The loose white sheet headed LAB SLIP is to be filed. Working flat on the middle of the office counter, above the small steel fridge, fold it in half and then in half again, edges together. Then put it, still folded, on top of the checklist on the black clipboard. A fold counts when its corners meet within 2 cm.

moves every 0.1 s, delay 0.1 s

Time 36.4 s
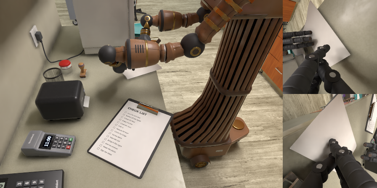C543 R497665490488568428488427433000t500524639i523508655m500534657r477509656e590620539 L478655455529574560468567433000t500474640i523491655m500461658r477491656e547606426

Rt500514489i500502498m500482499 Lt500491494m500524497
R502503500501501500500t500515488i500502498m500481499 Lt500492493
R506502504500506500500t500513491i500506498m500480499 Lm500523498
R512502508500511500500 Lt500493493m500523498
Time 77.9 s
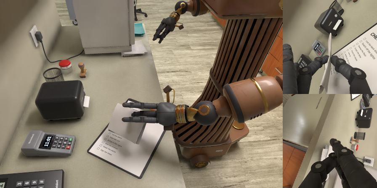C543 R523647517442557442459418460000t500524636i523509656m500533656r477509655e640600564 L491638362409532525540576550000t500510646i523413642m500493648r477422645e618578356

Rt500507494m500489499
Rt500508493
Rt500506495m500488498 L500500502
Rm500489499
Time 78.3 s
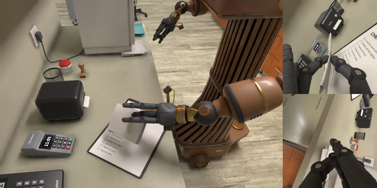C543 R523647517442557442459418460000t500524637i523509656m500532656r477509655e640600564 L491639363409532525540576550000t500510646i523413642m500493648r477422645e618578357

Rt500508493m500490499
hold
Rt500506494m500490500
Rt500508493
Rt500506495 L503509503502499498500
Rt500506494 L505522507506498495500
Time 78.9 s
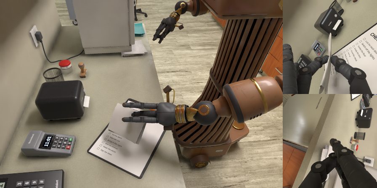C543 R523647517442557442459418460000t500525636i523509656m500533656r477509655e640600564 L491640363409533525541575552000t500510646i523413642m500493648r477422645e619579358

Rt500507493m500487499 L506528509508497494500
Rt500507494m500489499 L505527508509496493500
Rt500510492 L504524505509496493500
Rt500508494 L502521503509497493500
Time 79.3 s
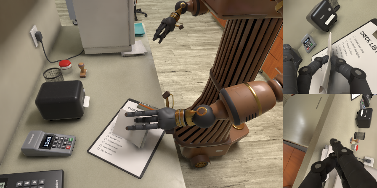C543 R523647517442557442459418460000t500525636i523509656m500533656r477509655e640600564 L493653366411539525545562564000t500510646i523413642m500493648r477422645e619588365

Rt500507494 L502519502510498493500
Rt500506495m500489499 L501517501510498493500
Rt500507494 L501515501510498492500
L501513500511499492500
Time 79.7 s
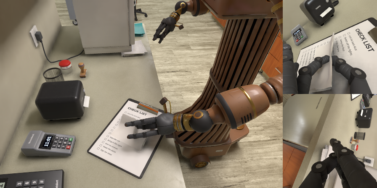C543 R523647517442557442459418460000t500525636i523509656m500533656r477509655e640600564 L494661367415545529549546574000t500510646i523413642m500493648r477422645e617593369

Rt500506495m500489499 L501508499508499495500
Rt500507494 L500503500
Rt500509491
Rt500506494
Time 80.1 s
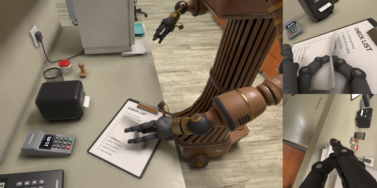C543 R523647517442557442459418460000t500526636i523509656m500534656r477509655e640600564 L494663367416545530550540577000t500510646i523413642m500493648r477422645e615594369

Rt500506494m500489500 Li500497498
L500499499502500498500t500489495i500496497m500516492r500496498
L499498498505500496500t500492497m500510495r500487493
Rt500507494 L499498499505500497500t500504499i500490492m500495498r500480488
Rt500506495m500486498 L501497502504500498500t500508499i500489492m500492499r500481487
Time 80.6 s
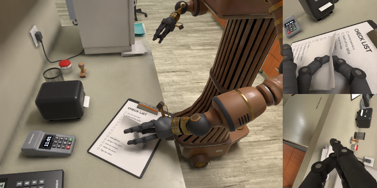C543 R523647517442557442459418460000t500525636i523509656m500534656r477509655e640600564 L494662367418547533551534579000t500510646i523412641m500492648r477411640e614594368

Rm500488499 L502495504502501499500t500507499m500492499r500486489
Rt500507494m500489499 L501492503500503500500t500508500m500492500
Rt500506495 L499483502497506502500t500507500m500493500
L497473500494508504500t500506500i500496497
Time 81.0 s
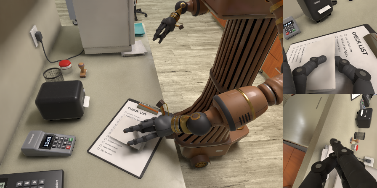C543 R523647517442557442459418460000t500525636i523509656m500533656r477509655e640600564 L494656368420547537556536575020t500519645i523403634m500482647r477398629e615591365

Rt500507493 L497468499493510506500t500508500i500496497m500492500
Rt500506494m500489500 L499467499493512508500t500507500i500496496m500494500
Rt500507493 L501467500493514508500t500508500i500496497m500492500
Rm500489500 L503467501493514508500i500496497m500495500
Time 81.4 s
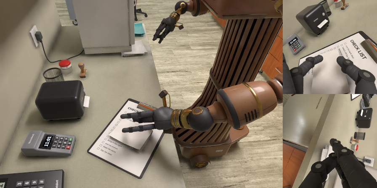C543 R523647517442557442459418460000t500525636i523509656m500533656r477509655e640600564 L494643368422543546563549561033t500526645i523401632m500476647r477397629e614580356

Rt500507494 L506467501493514509500t500508500m500492500
Rm500487499 L507466501493514509500t500514500i500499499m500486500
Rt500506495m500489499 L505475500495510506500t500521500i500499499m500479500
L502489501t500526500m500474500
